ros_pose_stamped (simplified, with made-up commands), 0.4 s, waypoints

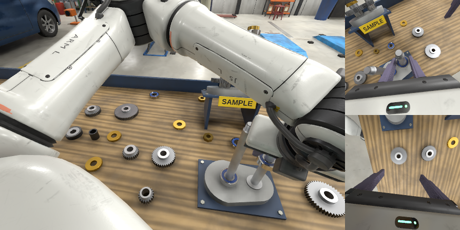R 585 -168 141, 0 0 -100, 94 34 0, 128. L 446 33 147, 55 11 -83, 19 -98 0, 46. Base. Head 40 40. Camera 135 55 455, 58 49 -64, 65 -76 0
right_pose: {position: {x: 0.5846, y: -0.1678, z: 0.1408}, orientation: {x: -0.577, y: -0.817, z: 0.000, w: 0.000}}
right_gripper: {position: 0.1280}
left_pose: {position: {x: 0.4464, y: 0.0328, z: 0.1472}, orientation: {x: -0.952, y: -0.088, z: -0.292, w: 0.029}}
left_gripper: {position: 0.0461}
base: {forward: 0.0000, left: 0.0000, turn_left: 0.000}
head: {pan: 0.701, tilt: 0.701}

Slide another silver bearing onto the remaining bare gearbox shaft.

right_pose: {position: {x: 0.5848, y: -0.1674, z: 0.1407}, orientation: {x: -0.577, y: -0.817, z: 0.000, w: 0.000}}
left_pose: {position: {x: 0.4464, y: 0.0328, z: 0.0716}, orientation: {x: -0.953, y: -0.076, z: -0.291, w: 0.020}}
left_gripper: {position: 0.0360}
